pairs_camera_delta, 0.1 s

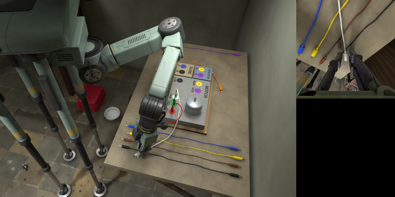R -26 200 902, -15 69 70, 40 69 -60, 20. Base. Camera 845, 0 -65 -76

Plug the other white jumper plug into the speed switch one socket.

position x=+0 y=+6 z=+7 rotation rx=-0.2 ry=+0.1 rz=+0.2
